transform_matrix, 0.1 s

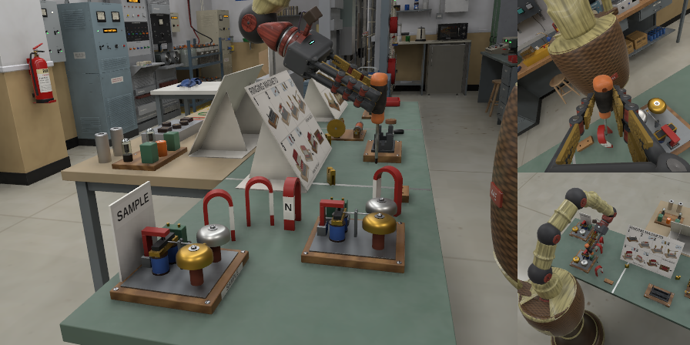R 414 -94 273, -83 25 -49, 44 84 -31, 32. Base. Camera 444 798 400, 21 -93 -31, -98 -20 -5
matrix: -0.337 0.441 -0.832 0.414 0.476 0.842 0.254 -0.094 0.812 -0.310 -0.493 0.273; gripper: 0.032
base: 0.000 0.000 0.000

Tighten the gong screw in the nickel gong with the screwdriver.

matrix: -0.363 0.345 -0.866 0.405 0.213 0.935 0.284 -0.041 0.907 -0.081 -0.413 0.272; gripper: 0.000
